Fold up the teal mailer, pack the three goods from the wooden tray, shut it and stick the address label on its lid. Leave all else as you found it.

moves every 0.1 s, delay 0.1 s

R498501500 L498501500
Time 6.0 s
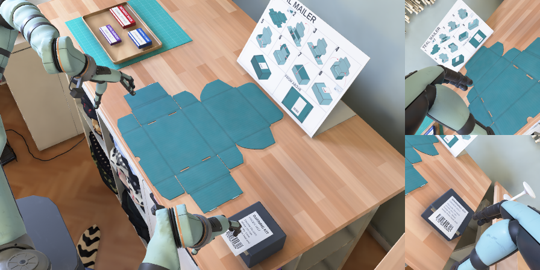C551 R508728363500600500586500552081t513490603i518589604m503590605e461697282 L445706450500600500414500448080t513510603i518411604m503410605e375675494

B503504500
B511514500
L499502504 B520526500
B527535501
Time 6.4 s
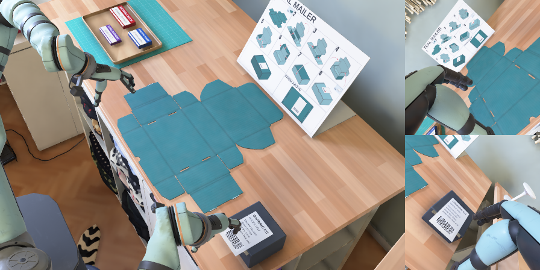C551 R508728369500600501586500551081t513490603i518589604m503590605e462697290 L446706456500600501414500449080t513510603i518411604m503410605e376675502

B529538501
B526535501
B519526501
R496499486 B509513501
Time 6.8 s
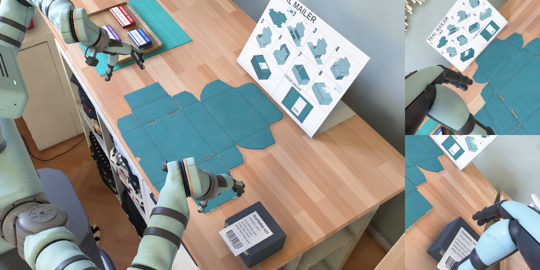C551 R512728392499600499586501552081t513490603i518589604m503590605e463697305 L449708479499600498414499448080t513510603i518411604m503410605e378675517

hold
hold
hold
hold
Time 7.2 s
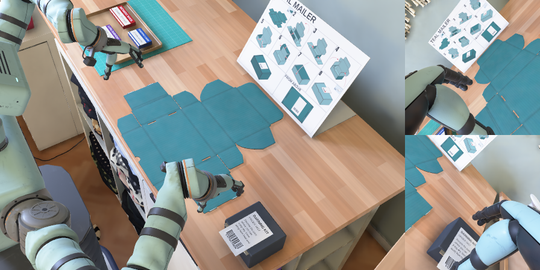C551 R511728388500600501586500551081t513490603i518589604m503590605e461696307 L448706475500600501414500448080t513510603i518411604m503410605e379673519

hold
hold
hold
hold
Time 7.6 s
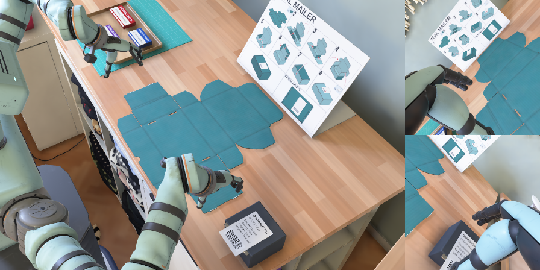C551 R511728392500600500586501552081t513490603i518589604m503590605e463697308 L448707479500600499414499448080t513510603i518411604m503410605e378674520

hold
hold
Lm500503500
Li498500500m500520498
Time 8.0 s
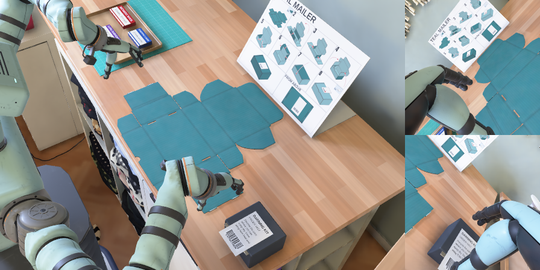C551 R511728390500600500586500552081t513490603i518589604m503590605e462697308 L448706477500600500414500448080t513510603i518411604m503411605e378674520

R500502499 Li496500500m500543484
L500501498i496500500m501546463
Li497500500m502528463
Lm501510478
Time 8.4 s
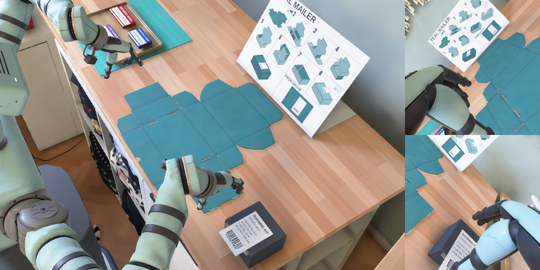C551 R511728391500600500586500552081t513490603i518589604m503590605e463697308 L448707478500600500414500448062t513510603i514411604m504459579e378674520

hold
Lm500501496
hold
Rm500497500
Ri498500500m500480498
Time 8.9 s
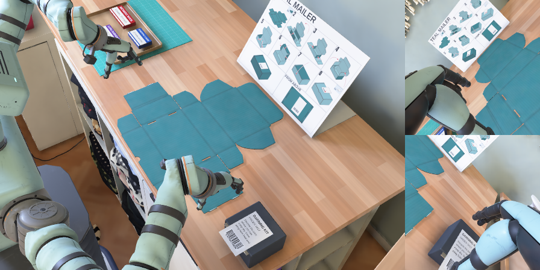C551 R511728391500600500586500552081t513490603i518589604m503589605e463697308 L448706478500600500414500448061t513511603i513411604m505463563e378674520

Ri496500500m500457483
Ri496500500m502454463
Ri497500500m502472464
Rm501490478
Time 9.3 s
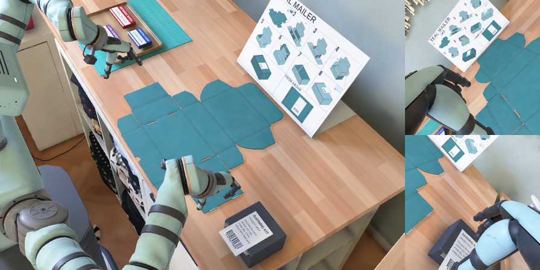C551 R511728391500600500586500552063t513490603i514589604m504541579e462697308 L448706478500600500414500448061t513511603i513411604m505463563e378674520

Rm500498493
Rm500499495
R500502499500499500500t500501500i500499500 L500501499500501500500t500499500i500501500
R503506509501491500500t500507501i500494501 L506509506500509499500t500493501i500507501
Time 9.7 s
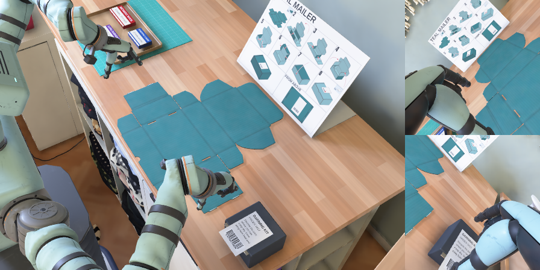C551 R511728391500600500586500552061t513489603i513589604m505537565e462697308 L448706478500600500414500448061t513511603i513411604m505463563e378674520

R506511523502481499500t500510499i500489496 L515520516499520498500t500490499i500511496
R508514532503475499500t500512494i500485489 L519526523499525498500t500488494i500515489
R509514534503474499500t500513487i500487487 L520527526500526497500t500487487i500512487
R508513532503474499500t500510488i500497494 L520526524499526497500t500490488i500503494
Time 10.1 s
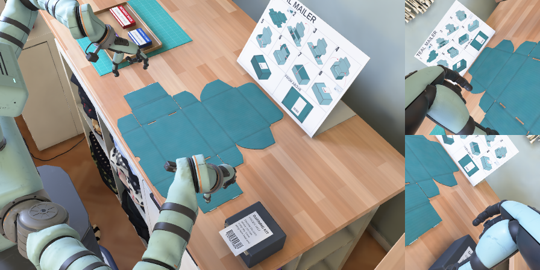C551 R513731400500600502570499571043t513500602i513575600m505537562e469700313 L453713484501600499404501471043t513500602i513425600m505463563e377687528

R507514530503474499500t500503494i500498497 L518525522499526497500t500497494i500502497
R507513530504474499500t500502498i500501500 L518525522500526497500t500498498i500500499
R507513530504474499500t500503501i501494497m500500499 L519526523500526496500t500497501i501506497m500500499
R508514531503474499500t500499501i500500499m501500500 L519526523500526496500t500501500i500500499
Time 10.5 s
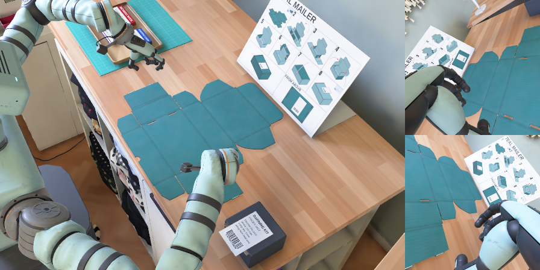C551 R517737415499600506537495593031t513509592i513569593m505537562e479709323 L463724496504600496401505511031t513491592i513431592m505463563e376705534

R509514532503474499500t500502500i500499500 L519526524500527497500t500498499i500502500
R509513532503474499500t499500498i499501500m500500501 L520526524500527497500t499500498i499499500
R508514532503474498500 L520526523500526497500
R507515532503475498500t500500499 L519527522500526497500i500499500
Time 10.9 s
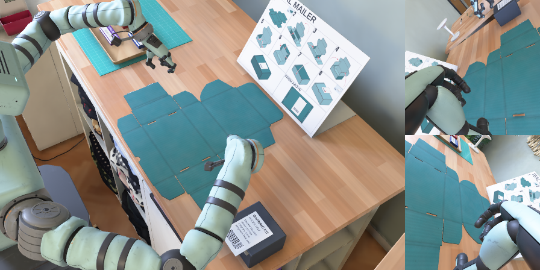C551 R521742430496600509497491600029t513511592i513568592m506537562e488720341 L472735507507599492414509549028t513489591i513433591m505463562e381719534

R507518531503475499500 L518530522501526497500
R506526530503476499500 L517537519501524497500
R504536528502479498500 L515545514501520497500
R500545518501487498500 L509550505501513498500
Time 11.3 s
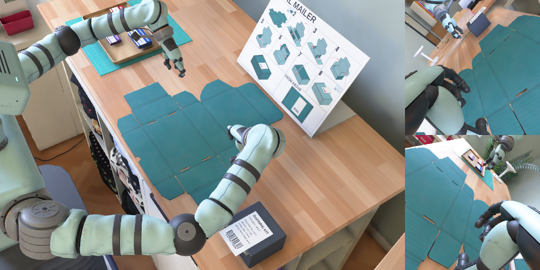C551 R524751445493599512459486590029t513511591i513568591m505537563e491726365 L480749518507599488439514578029t512489591i513432591m505463562e395727527

R496550507 L503551497
R496535500500500499500 L500534495
R497513497 L498512496
L497501497
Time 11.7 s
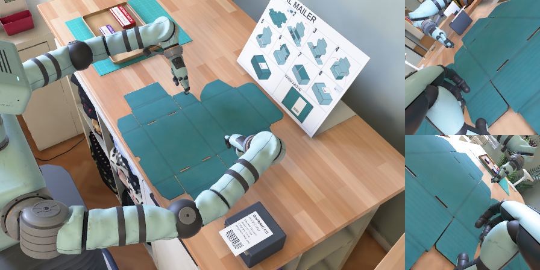C551 R525769451492599512449486585029t513511591i513568591m505537563e488734376 L484770519507599487449515585029t512489591i513432591m505463562e401736520

L497500497
R498501498
L498501498
R498508499 L499507497
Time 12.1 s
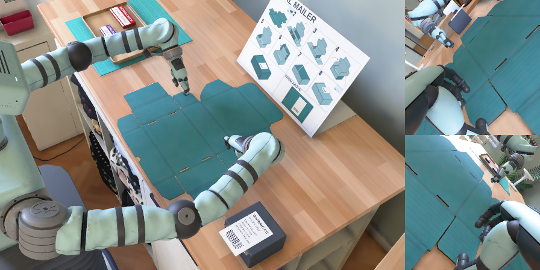C551 R524769451493599512449486585029t513511591i513568591m505537563e488734376 L483769519507599488449514585029t512489591i513432591m505463562e401736521

R497516500 L499515496
R497518499 L498517496
R497515498 L498514497
R496508499 L498508496
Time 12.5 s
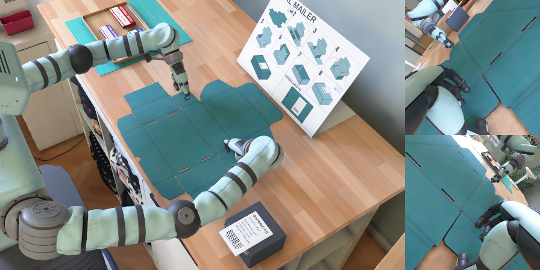C551 R524775452492599512449486585029t513511591i513568591m505537563e488736378 L484775519507599488449514585029t512489591i513432591m505463562e402738519

R495505501t499500500 L499505493
R495505503t500499500 L502505492t502501500
R496505504 L503505492
R496502504t501500500 L503502493
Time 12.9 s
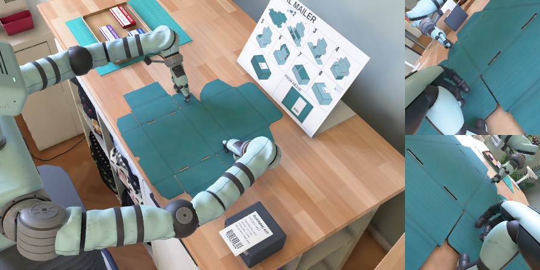C551 R523776453493599512449487585029t512510591i513568591m505537563e487737379 L484776518508599489449513585029t512490590i513432591m505463562e402739519

R496498503 L502498494t502499500
R497494502t501503499 L501494494
R496491501 L500491493t501496499
R494487501501499500500t500505498 L499487492t499495499
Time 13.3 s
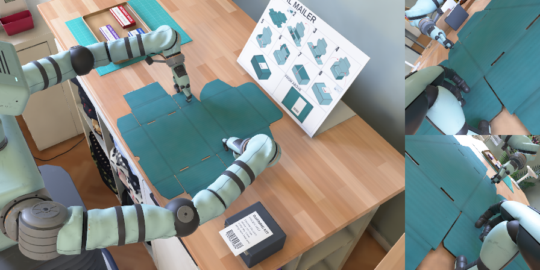C551 R524775454493599511449487585032t514507592i513568591m505537563e487736379 L485775517507599489448513585032t514493592i513432591m505463562e403738519

R492485502t499505498e500485513 L500485490t499494498
R491485505t499506498 L502484488t498493498
R491485508t499507497 L504485486t498493497
R490487511t499507497 L506487484t499492497
